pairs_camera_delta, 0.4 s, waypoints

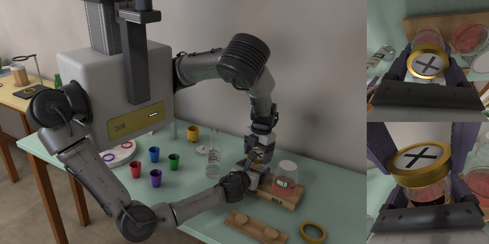R 267 171 1076, 63 -27 73, 77 30 -56, 82. L 268 118 1048, 1 88 48, 63 37 -69, 72. Base. Camera 749, -1 -88 -48

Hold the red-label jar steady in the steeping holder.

R: position x=+0 y=+0 z=+0 grip=+12 | L: position x=+0 y=+0 z=+0 rotation rx=+0.0 ry=+0.4 rz=+0.2 grip=+14 | base forward=+0 left=+0 turn_left=+0.0
